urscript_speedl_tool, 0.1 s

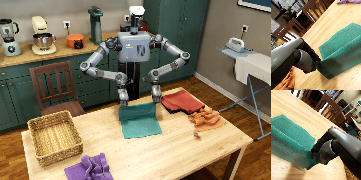R -44 1006 1390, -1 100 0, 23 0 -97, 1, tips 17 32 123, 24 48 124, 6 51 126, -13 48 121. L 183 1005 1447, 1 100 -1, -23 1 97, 0, tips 16 -34 124, 24 -49 125, 6 -50 124, -13 -47 121. Base. Camera 1915, 2 53 85, 100 -3 0

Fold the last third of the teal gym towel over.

speedl(in_tool([-0.002, 0.084, 0.019, 0.00, 0.00, 0.00]), a=5) # right
rq_move(255) # right
set_thumb([0.000, 0.000, 0.000]) # right
set_index([0.000, 0.000, 0.000]) # right
set_middle([0.000, 0.000, 0.000]) # right
set_ring([0.000, 0.000, 0.000]) # right
speedl(in_tool([0.004, -0.080, 0.023, 0.00, 0.00, 0.00]), a=5) # left
rq_move(255) # left
set_thumb([0.000, 0.000, 0.000]) # left
set_index([0.000, 0.000, 0.000]) # left
set_middle([0.000, 0.000, 0.000]) # left
set_ring([0.000, 0.000, 0.000]) # left
set_base([0.000, 0.000, 0.00])
